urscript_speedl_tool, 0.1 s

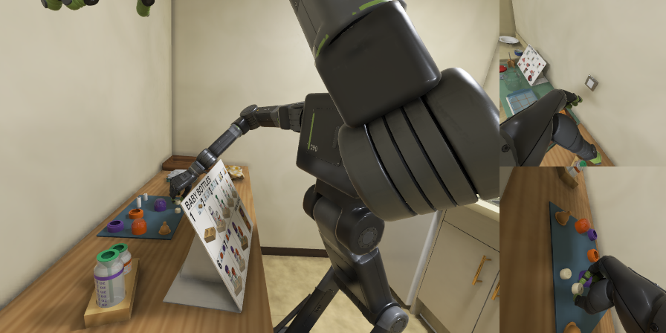R -279 432 937, -29 93 23, -65 -1 -76, 10, tips 15 29 124, 16 64 126, 6 43 70, -10 40 62, -21 39 56. L -177 -105 301, -70 58 41, 43 -12 90, 96, tips 15 12 123, 21 -106 124, 4 -106 125, -13 -107 122, -28 -104 102. Base. Camera 1300, 2 26 97, 100 -9 0

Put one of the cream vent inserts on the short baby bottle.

speedl(in_tool([0.035, 0.194, -0.126, -0.17, -0.01, -0.38]), a=5) # right
rq_move(255) # right
set_thumb([0.000, 0.000, 0.000]) # right
set_index([0.000, 0.000, 0.000]) # right
set_middle([0.000, 0.000, 0.000]) # right
set_ring([0.000, 0.000, 0.000]) # right
set_little([0.000, 0.000, 0.000]) # right
speedl(in_tool([0.000, 0.000, 0.000, 0.00, 0.00, 0.00]), a=5) # left
rq_move(0) # left
set_thumb([0.000, 0.000, 0.000]) # left
set_index([0.000, 0.000, 0.000]) # left
set_middle([0.000, 0.000, 0.000]) # left
set_ring([0.000, 0.000, 0.000]) # left
set_little([0.000, 0.000, 0.000]) # left
set_base([0.000, 0.000, 0.00])
